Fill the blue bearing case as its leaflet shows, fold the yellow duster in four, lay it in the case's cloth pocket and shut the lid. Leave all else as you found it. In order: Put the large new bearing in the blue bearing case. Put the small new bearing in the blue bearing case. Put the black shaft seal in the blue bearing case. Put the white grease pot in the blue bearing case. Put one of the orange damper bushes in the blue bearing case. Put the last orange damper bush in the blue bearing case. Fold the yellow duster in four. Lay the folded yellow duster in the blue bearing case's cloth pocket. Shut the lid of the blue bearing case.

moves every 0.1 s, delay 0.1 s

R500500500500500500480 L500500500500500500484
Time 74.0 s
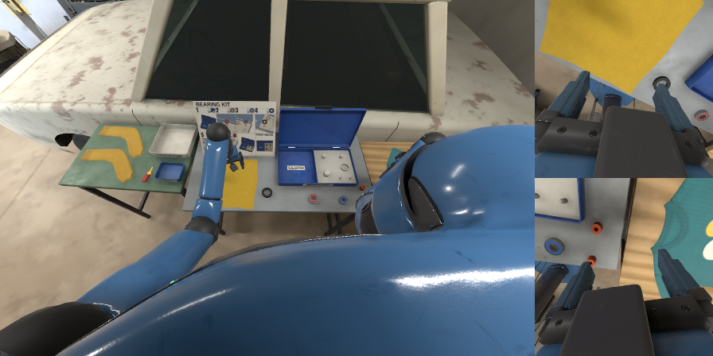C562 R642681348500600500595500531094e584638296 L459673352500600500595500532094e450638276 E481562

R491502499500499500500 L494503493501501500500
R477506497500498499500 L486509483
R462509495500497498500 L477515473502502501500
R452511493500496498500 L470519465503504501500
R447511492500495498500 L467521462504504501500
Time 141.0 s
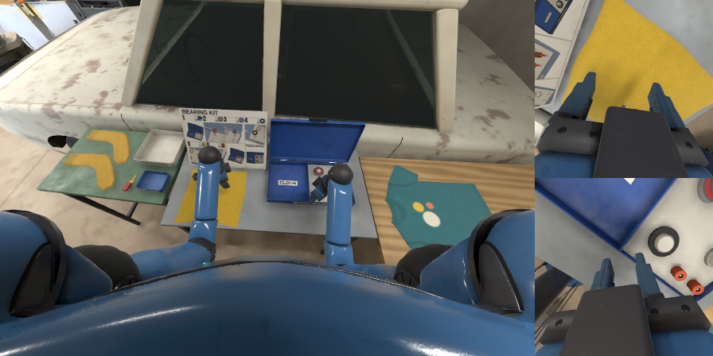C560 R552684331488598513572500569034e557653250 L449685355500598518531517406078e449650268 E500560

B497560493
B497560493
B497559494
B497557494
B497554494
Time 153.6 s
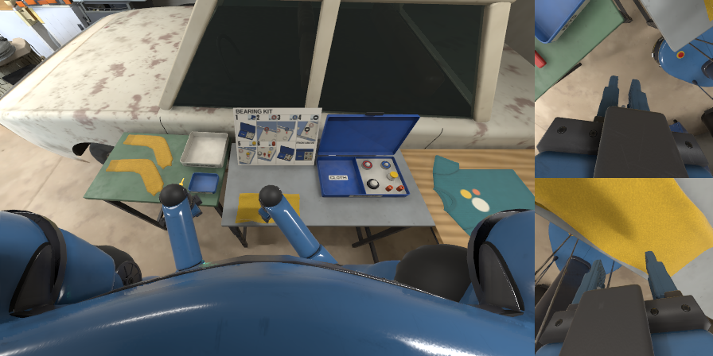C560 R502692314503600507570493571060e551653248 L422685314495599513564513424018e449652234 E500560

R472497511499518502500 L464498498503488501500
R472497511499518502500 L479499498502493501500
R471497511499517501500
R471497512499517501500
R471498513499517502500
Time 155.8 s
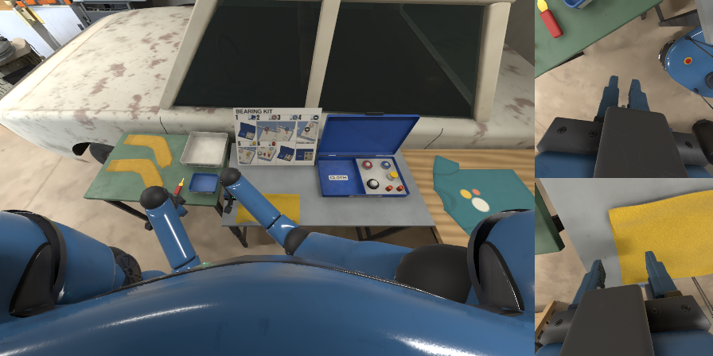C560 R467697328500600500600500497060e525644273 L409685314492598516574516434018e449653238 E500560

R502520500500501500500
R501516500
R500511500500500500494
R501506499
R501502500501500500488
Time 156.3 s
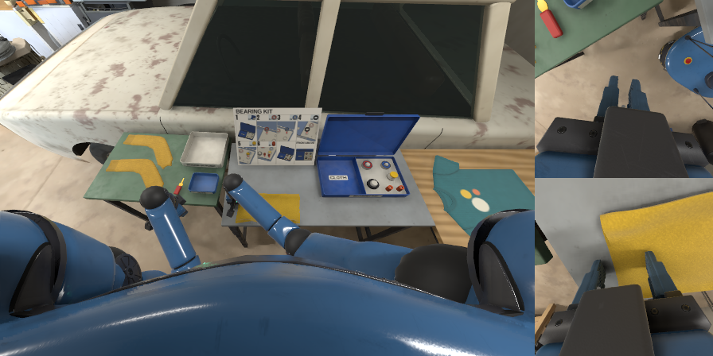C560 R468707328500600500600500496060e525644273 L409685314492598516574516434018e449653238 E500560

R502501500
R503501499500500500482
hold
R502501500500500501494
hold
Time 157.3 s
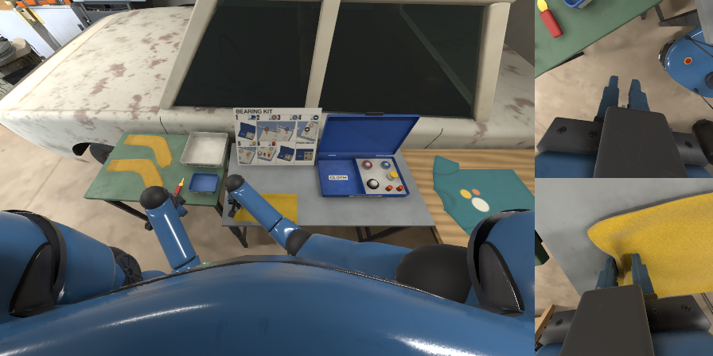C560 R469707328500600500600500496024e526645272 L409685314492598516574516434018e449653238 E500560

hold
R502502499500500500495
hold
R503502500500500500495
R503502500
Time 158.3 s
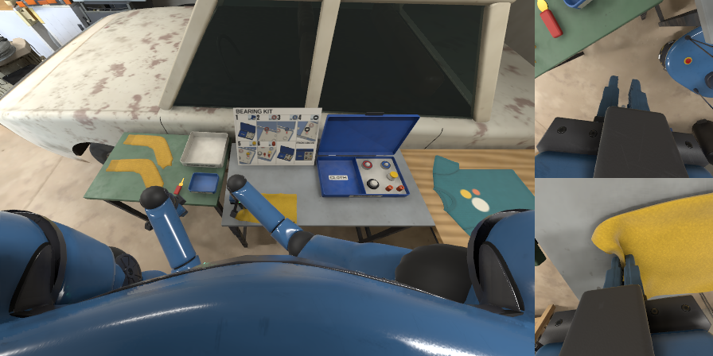C560 R471707328500600501600500496008e527645271 L409685314492598516574516434018e449653238 E500560

hold
R503500499
R507494499
R512486499500500500495
R516479500
R519476499
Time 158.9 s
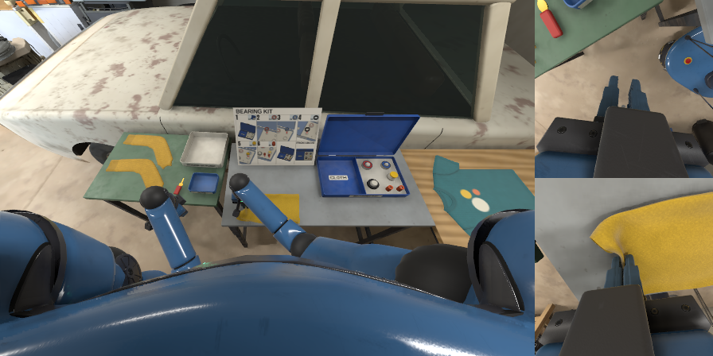C560 R475703328500600501600500496006e530646270 L409685314492598516574516434018e449653238 E500560

R518477499
R514482499
R508491500
R502497500
hold
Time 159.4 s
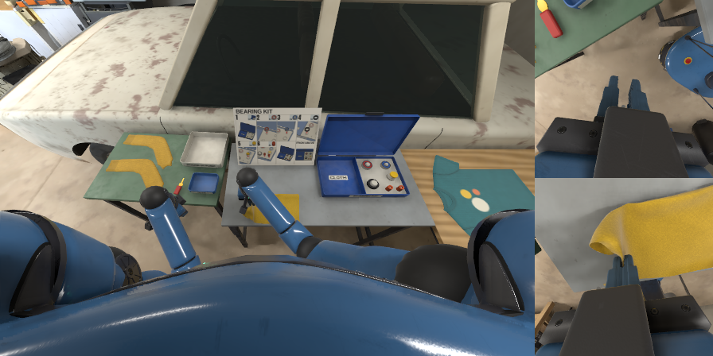C560 R482694328500600501600500496004e534648268 L409685314492598516574516434018e449653238 E500560

hold
hold
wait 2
R510494500500500504500
R521488500500500508500
R530483499500500511500
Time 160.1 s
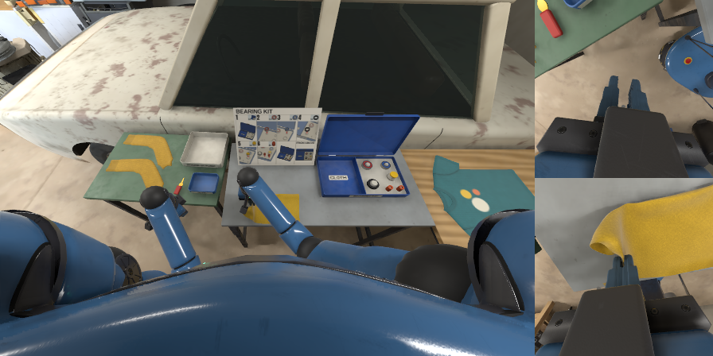C560 R484693327498600501600502496004e535649267 L409685314492598516574516434018e450653238 E500560

R535481498500500512500
R539485498500500513500
R540492499500500512500
R538502499500500509500
R537510498500500506500
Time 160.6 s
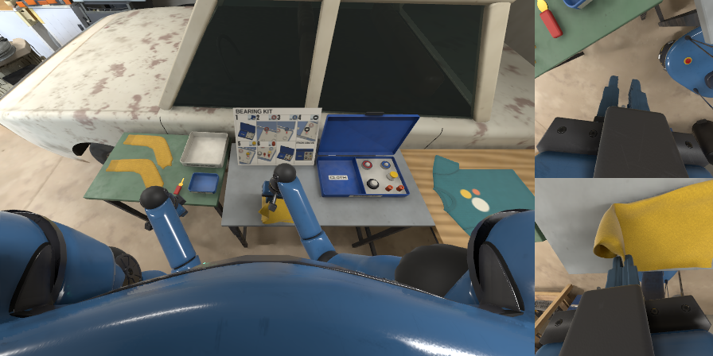C560 R503685327475597501597525496004e548652257 L409685314492598516574516434018e449653238 E500560

R536516498500500504500
R535519499500500503500
R534520499500500503500
R533520499501500504500
R530520498501500503500
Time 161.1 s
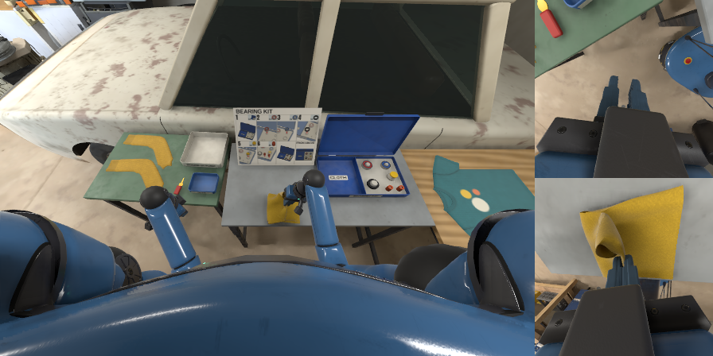C560 R523694326466594501594534496004e553653248 L409685314492598516574516434018e449653238 E500560

R526519499500501502500
R518516499
R510512499
R504507500
R501502500
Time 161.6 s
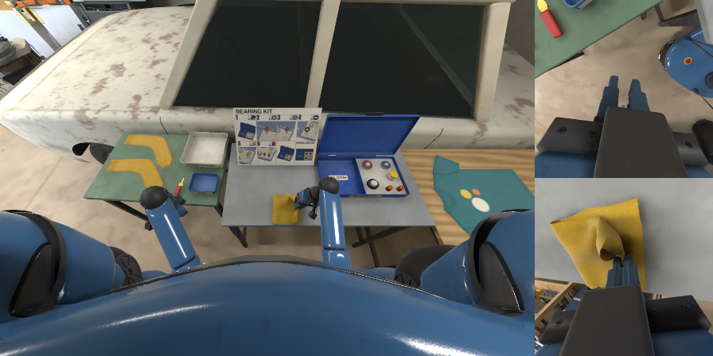C560 R534703325462593501593538496004e553653245 L409685314492598516574516434018e449653238 E500560

hold
hold
R502499500500500493514
R504499500500500486519
R504499500499500484500
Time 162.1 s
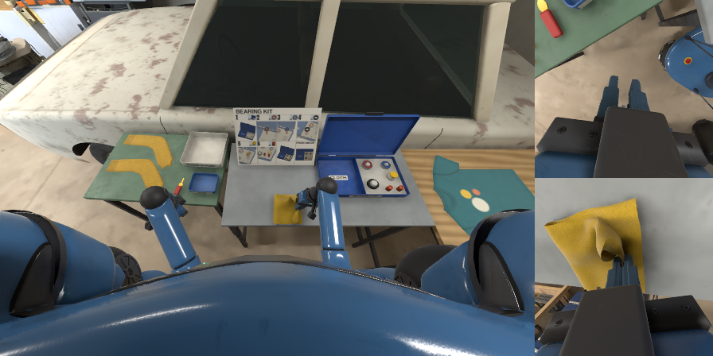C560 R535704325470595501595530496004e553653245 L409685314492598516574516434018e449653238 E500560

R504499500499500483500
R504500500499500483500
R505501500499500485500
R510500499500500491500
R515499499
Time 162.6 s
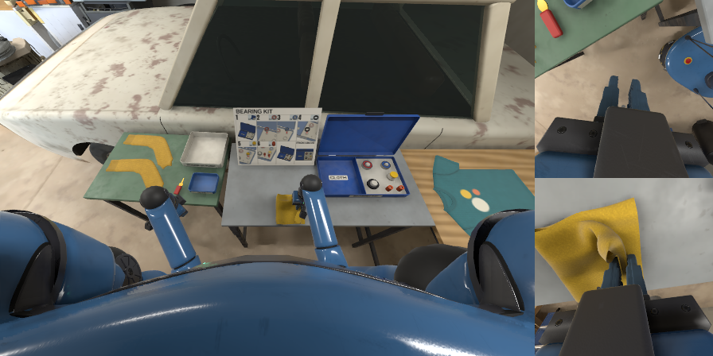C560 R538704325499600500600501495020e553653247 L409685314492598516574516434018e449653238 E500560

R520499499
R522496499500499501529
R512485499500499506500
R497476500500500510500
R475482501
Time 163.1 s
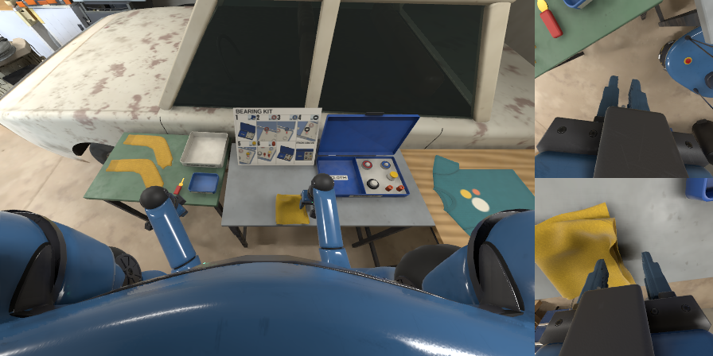C560 R546699325493600500600507496052e553653246 L409685314492598516574516434018e449653238 E500560

R456493502500500500500
R448499502500500496500
R447500502500500496500
R447500502500500496500
R448500502500500496500
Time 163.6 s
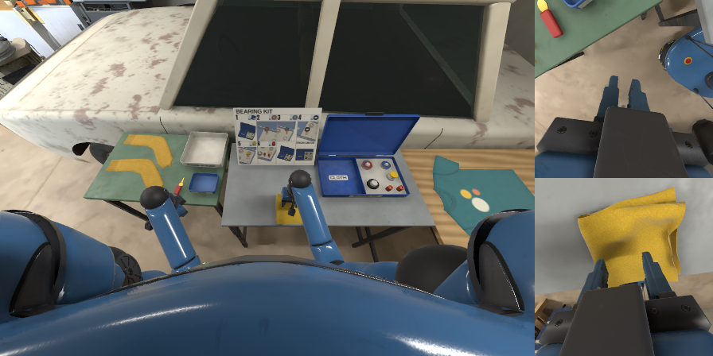C560 R522696326495600500600505496052e552653251 L409685314492598516574516434018e449653238 E500560

R455500502499500497500
R464499501499500498500
R479499501
hold
hold
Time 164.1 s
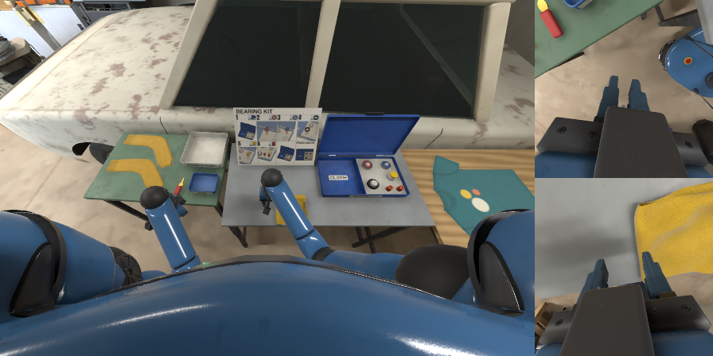C560 R504696327500600499600500496052e545651260 L409685314492598516574516434018e450653238 E500560

hold
hold
R516500497
R530500495501499500500
R523500496
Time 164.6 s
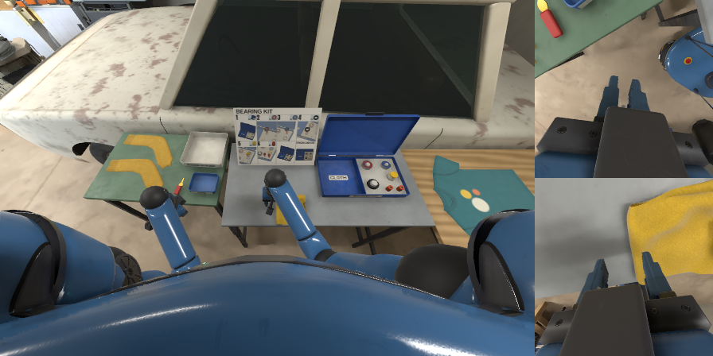C560 R509696326500600500600500496052e546652258 L409685314492598516574516434018e450653238 E500560

R508500499
hold
hold
hold
hold
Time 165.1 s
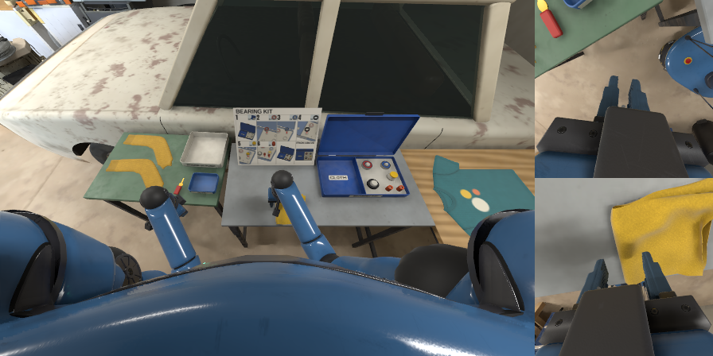C560 R512696325500600500600500497052e548652255 L409685314492598516574516434018e449653238 E500560

R501509500
R502518500500499500500
R501521501
R500520501
R500516501
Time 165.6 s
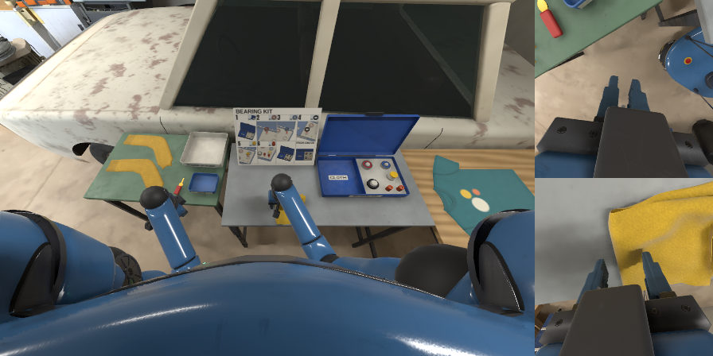C560 R512703326500600500600500498052e548652255 L409685314492598516574516434018e449653238 E500560

R500511500500500500492
R501505500
R502501500500500500483
hold
R501501499500500500478
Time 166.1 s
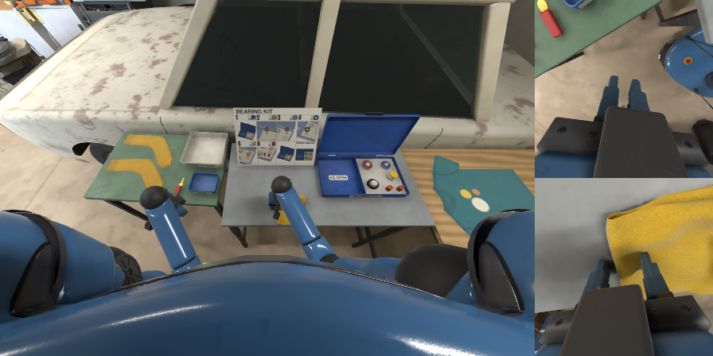C560 R513707326500600500600500498040e549652255 L409685314492598516574516434018e449653239 E500560

R501501499
R502501500500500500490
hold
R502501499500500500493
R502501499
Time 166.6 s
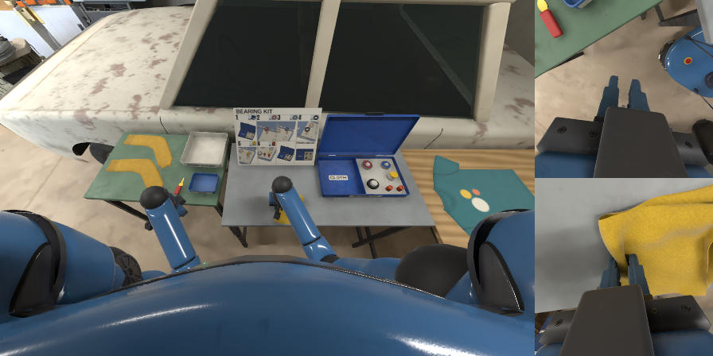C560 R514707326500600500600500498012e549653255 L409685314492598516574516434018e449653238 E500560

R503501500500500500494
R503501500499500500494
hold
R501501500500500500500
hold
R501501499
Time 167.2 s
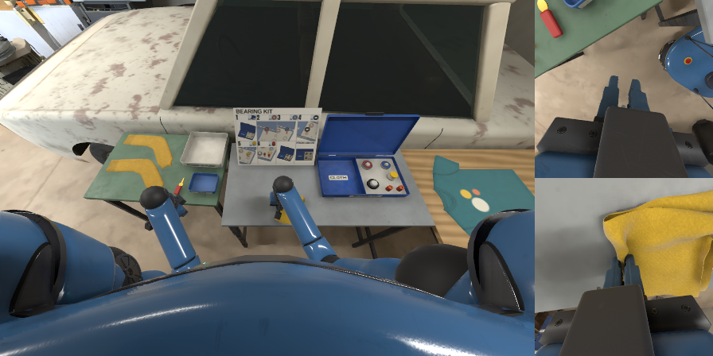C560 R515707326500600500600500498008e549653254 L409685314492598516574516434018e449653238 E500560

R501500499
R504495499
R506489500
R507486500
R507486500
R504491499
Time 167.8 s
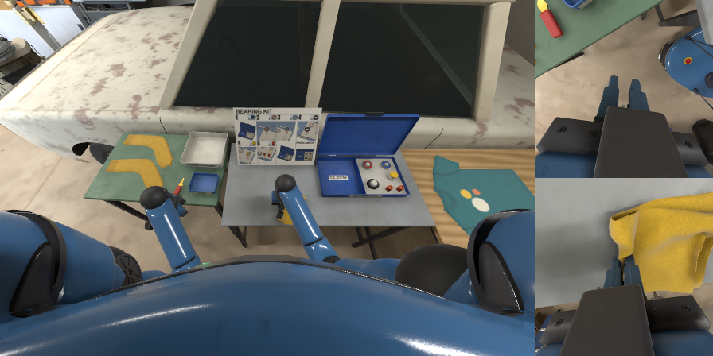C560 R517703326500600500600500498008e549653254 L409685314492598516574516434018e449653238 E500560

hold
hold
hold
hold
R503488500503501504500
R506476500506501508500
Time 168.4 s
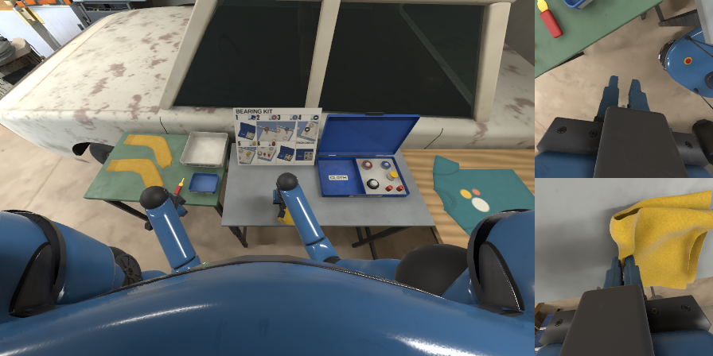C560 R518701326500600500600500498008e550653253 L409685314492598516574516434018e449653238 E500560

R509467500508501511500
R510462500509501512500
R510459500509502513500
R511460501509502513500
R515465507508501512500
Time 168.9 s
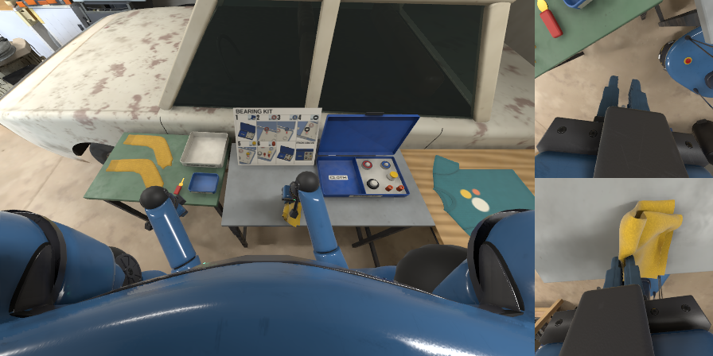C560 R522683326480597515598521497008e553653245 L409685314492598516574516434018e449653238 E500560

R520473514507501509500
R525484522504501505500
R529495528501500502500
R530500532
R530501531
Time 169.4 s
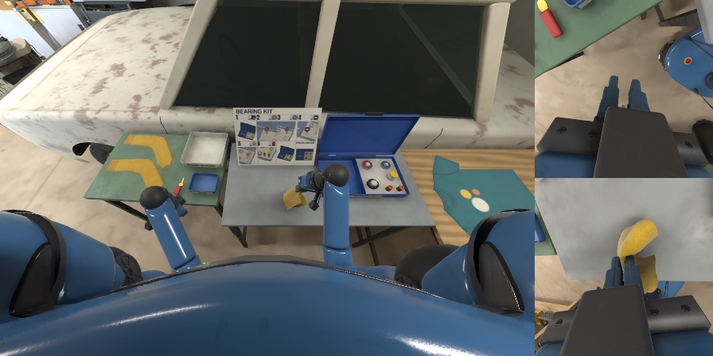C560 R534671335467591525594535498008e553653249 L409685314492598516574516434018e449653239 E500560

R529501530
R529500530500500499500
R530500531
R530501531
R530501531500499500500
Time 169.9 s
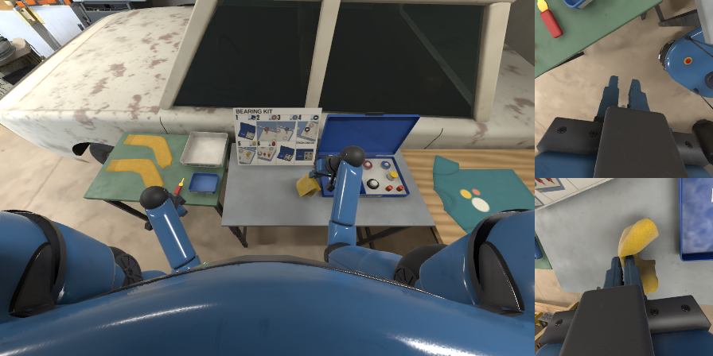C560 R551671352467591524594535498008e557651266 L409685314492598516574516434018e449653238 E500560

R530501530
R531504526500500499500
R532508520499500499500
R532513511497499499500
R531517505495499498500
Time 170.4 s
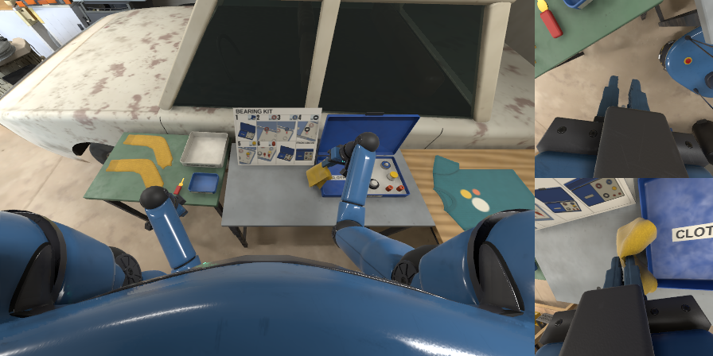C560 R568674367467591523594534499008e565645281 L409685314492598516574516434018e449653238 E500560

R531519501495498498500
R531519500495498498500
R531519499495499498500
R530519500495499499500
R531519500495498499500
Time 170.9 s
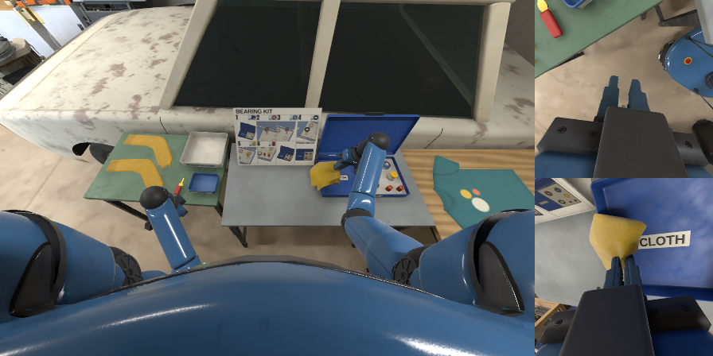C560 R585684368468594513595532499008e572640288 L409685314492598516574516434018e449653238 E500560

R531519500495498498500
R530520500495498498500
R530519499495499498500
R526519500496499498500
R520518500
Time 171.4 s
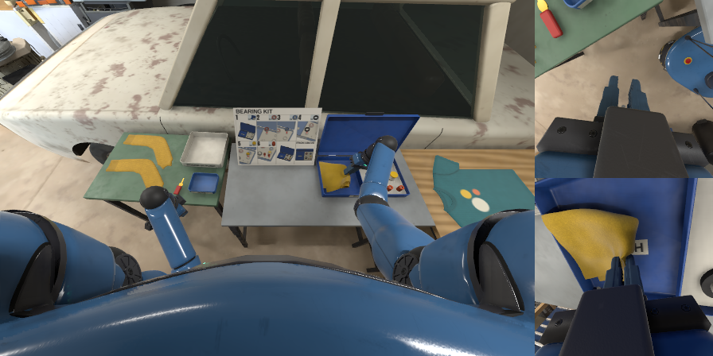C560 R601695368470595502595530499008e581632297 L409685314492598516574516434018e449653238 E500560

R514515499
R510512499
R505506500
hold
hold
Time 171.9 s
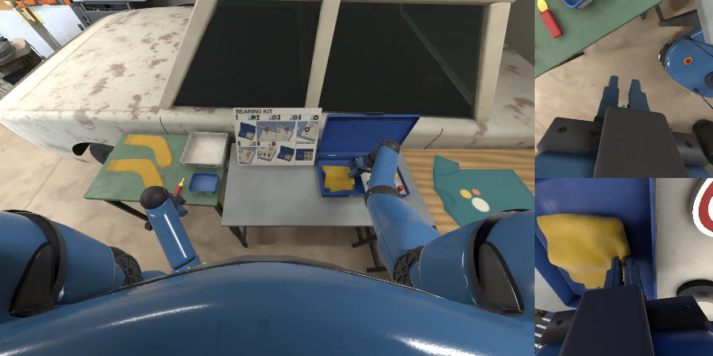C560 R609703368470596500596530499008e587626301 L409685314492598516574516434018e449653238 E500560

hold
hold
hold
R500501501
hold
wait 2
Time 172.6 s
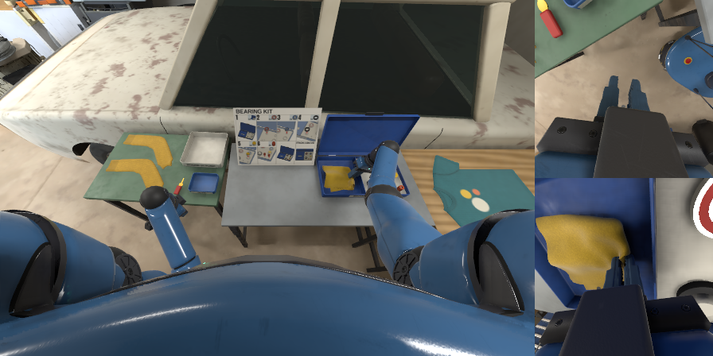C560 R609703368471596500596529499008e587625302 L409685314492598516574516434018e449653238 E500560

R500499500500500500505
R500498500500500500516
R500498500
R500497500
R502490500502500498500
R504482500504500495540
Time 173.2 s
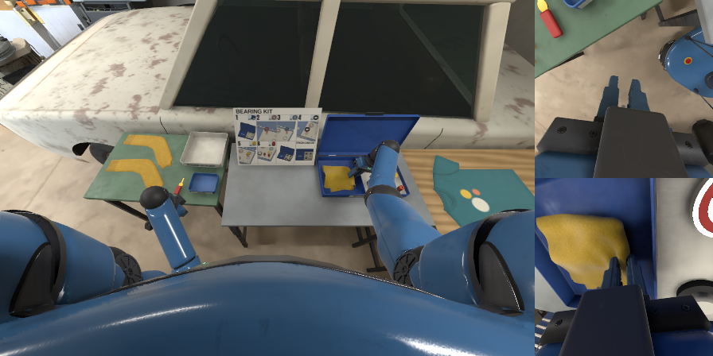C560 R609702368471596500596529499020e587626301 L409685314492598516574516434018e449653238 E500560

R504474500506500493540
R504466501507500492540
R505459506509500493540
R505453513510501494528
R505452520510501495500
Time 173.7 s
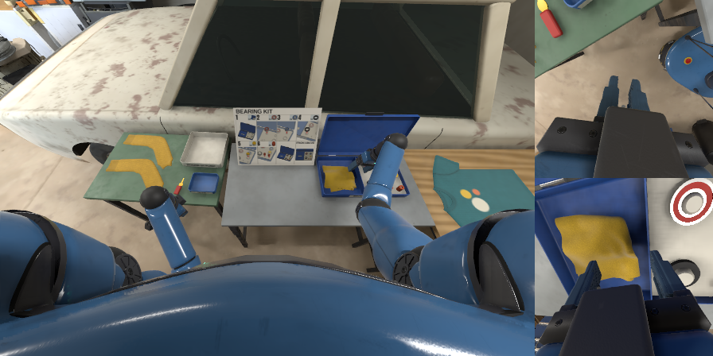C560 R611686370483598512599517502081e581634293 L409685314492598516574516434018e449653238 E500560

R506454525510501496500
R507456529510501496500
R507457530510501496500
R507456530510501496500
R506456530510501497500
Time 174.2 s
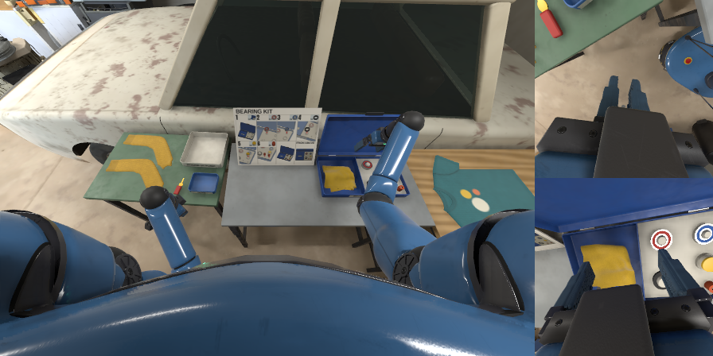C560 R615661383492595531600508502094e583630298 L409685314492598516574516434018e449653238 E500560

R506455530510501497500
R507456530510502497500
R507459533510502498500
R507464536511501498500
R506473535510501498500
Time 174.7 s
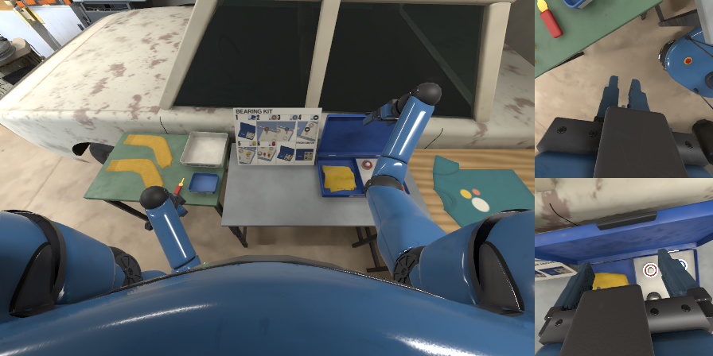C560 R618637400498587548600502500094e586620308 L409685314492598516574516434018e449653238 E500560

R505482530508501499500
R503490518505500499500
hold
hold
hold
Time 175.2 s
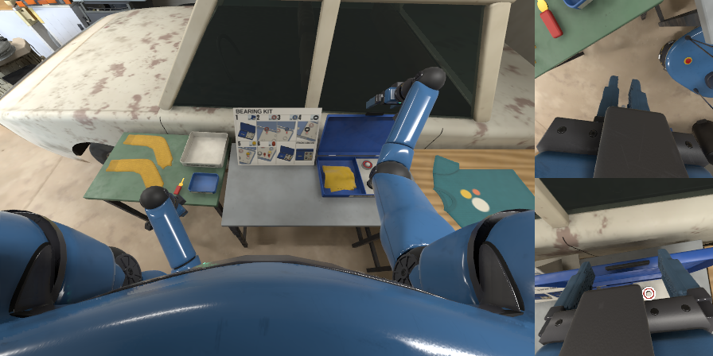C560 R621628413500581558600500500094e587612313 L409685314492598516574516434018e449653238 E500560

hold
hold
hold
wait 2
R501507501
R501513502500501500500
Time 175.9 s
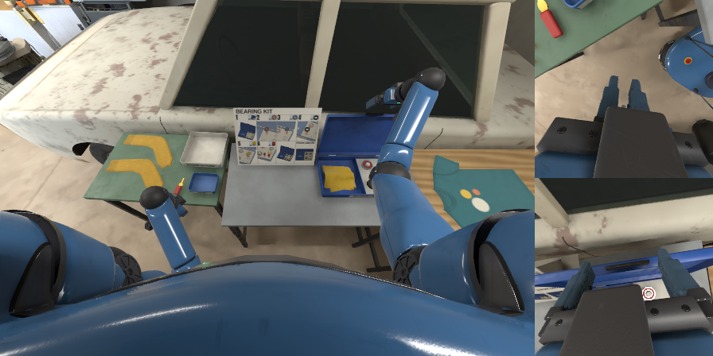C560 R621629413500581558600500500094e587612313 L409685314492598516574516434018e449653238 E500560

R501516502
R501517501
R500514500
R500509498501500500460
R500505498501500500460
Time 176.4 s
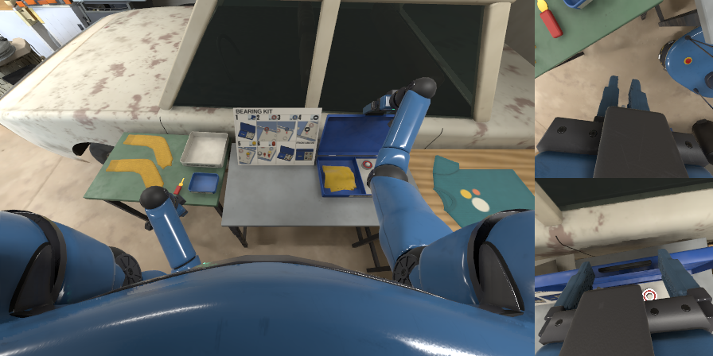C560 R621637413501581558600500499094e587615311 L409685314492598516574516434018e449653238 E500560

R500503499500500500460
R500500500
hold
R500500500500500500460
R500500500500500500490
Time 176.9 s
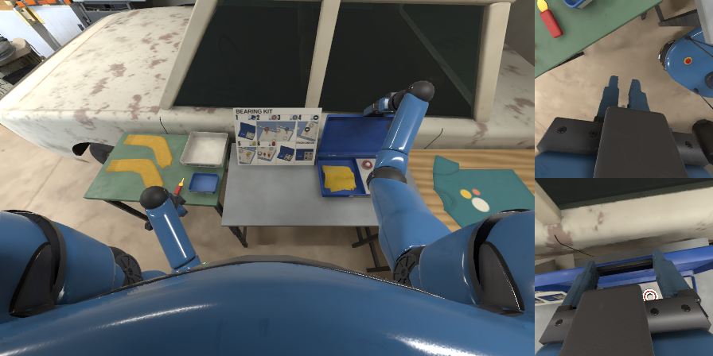C560 R621638413501581559600500499080e587616311 L409685314492598516574516434018e449653238 E500560

R500500500500500500490
R500500500500500500490
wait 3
R500497487501500500500
R500495473503500500500
R500495461504500500500
R500497454503500500500
R500501451503500500500
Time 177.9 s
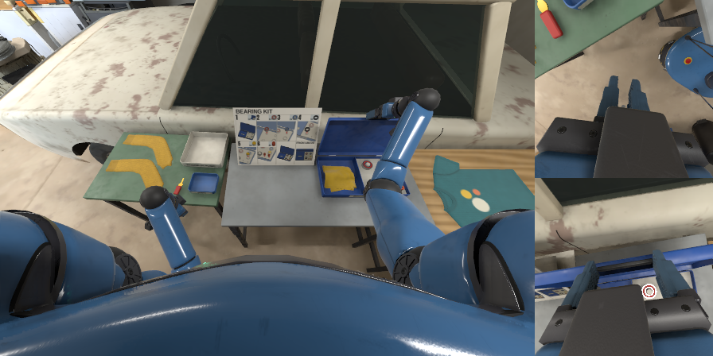C561 R621637403501578563600500499080e585625302 L409685314492598515574516434018e449653238 E500560

R500506452504500500500
R500510454504500500500
R500514455503500500500
R500518456503500500500
R499522457503500500500
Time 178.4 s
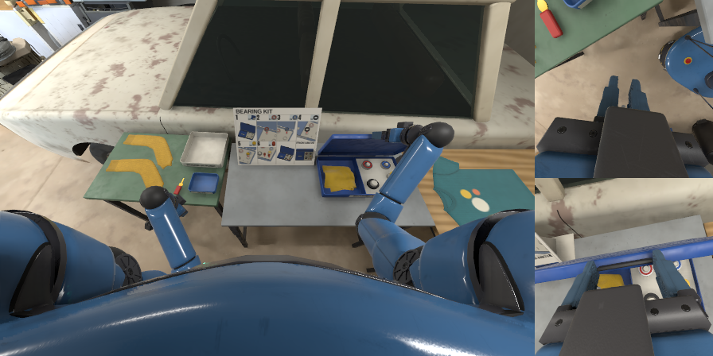C560 R621640377500572570600500499080e581641282 L409685314492598516574516434018e449653238 E500560

R499525459504500500500
R499528462504500500500
R499532465504500500500
R499535467504500500500
R499538470504500500500
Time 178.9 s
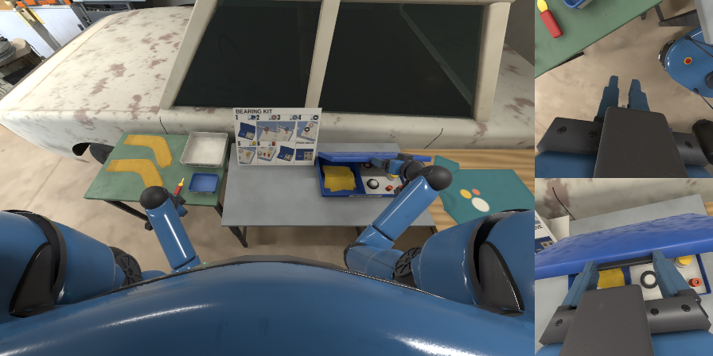C560 R620653356500565576600500499080e569650261 L409685314492598516574516434018e449653238 E500560

R499540474504500500500
R499542477504500500500
R499544481504500500500
R499545485504500500500
R498545488504500500500
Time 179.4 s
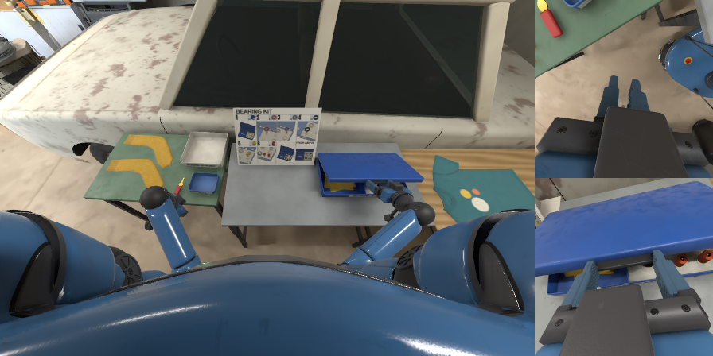C560 R621675342501559581600500499080e556653248 L409685314492598516574516434018e449653239 E500560

R498537493503500500500
R498528496502500500500
R498520498501500500500 L499500501
R498516499
R498509500500500500500
